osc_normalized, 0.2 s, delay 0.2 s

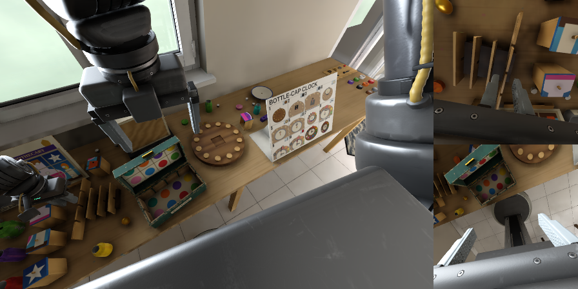R 317 5 445, 0 0 -100, 0 -100 0, 110. L 443 404 106, 0 0 -100, 4 100 0, 24. Base. Head -20 54. Camera 119 -25 661, 55 -20 -81, -34 -94 0

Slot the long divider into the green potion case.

[0.000, 0.000, 0.000, 0.000, 0.000, 0.000, -1.00, 0.003, 0.007, -0.065, 0.000, 0.000, 0.000, 0.56, 0.000, 0.000, 0.000, 0.000, 0.000]
